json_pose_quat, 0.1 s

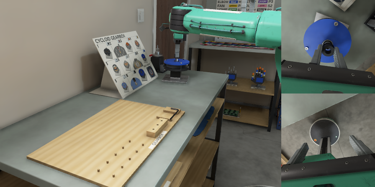R 347 -139 377, 0 1 -100, 0 -100 -1, 110. L 675 -75 147, 0 0 -100, 54 -84 0, 30. Base. Camera -23 1126 403, 59 -74 -33, -78 -62 0
{"right": {"position": [0.347, -0.139, 0.377], "rotation": [0.006, -1.000, 0.000, 0.001], "gripper": 0.110}, "left": {"position": [0.675, -0.075, 0.147], "rotation": [0.001, -0.959, -0.284, -0.002], "gripper": 0.030}, "base": [0.000, 0.000, 0.000]}

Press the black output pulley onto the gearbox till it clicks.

{"right": {"position": [0.347, -0.140, 0.377], "rotation": [0.005, -1.000, 0.000, 0.001]}, "left": {"gripper": 0.000}}
